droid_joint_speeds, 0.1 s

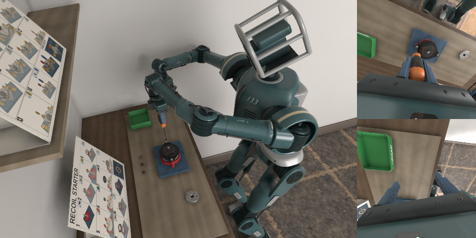R joints 53 74 -44 108 -97 102 -80, 403 -398 162, 1 -1 -100, -94 -33 0, 92. L joints 103 -16 -90 53 104 -94 -103, 456 -148 242, -2 -1 -100, -14 99 -1, 29. Torso joints 403. Base. Camera 523 754 1030, -12 -74 -67, -97 24 -10

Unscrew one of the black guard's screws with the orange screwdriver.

[0.00, -0.01, 0.00, 0.00, 0.00, 0.01, 0.00, 0.16, -0.07, 0.00, 0.03, 0.01, -0.07, 0.00, -0.43, 1.00, 0.000, 0.000, 0.000, 0.00]
